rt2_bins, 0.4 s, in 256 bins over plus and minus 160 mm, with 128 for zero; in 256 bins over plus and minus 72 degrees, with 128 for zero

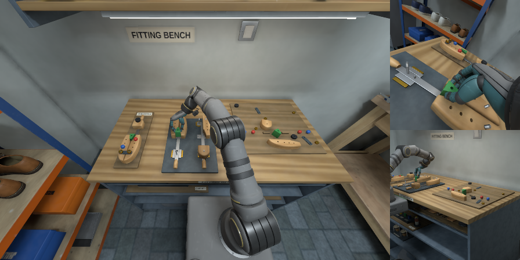R 489 254 71, -34 0 -94, -1 100 1, 17, tips 13 22 104, 18 53 105, 3 50 105. Base. Head 0 49. Camera 18 159 623, 65 0 -76, 0 -100 0

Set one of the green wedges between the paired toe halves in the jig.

0 128 128 127 128 128 128 250 128 125 129 129 129 128 128 129 129 128 128 128 128 128
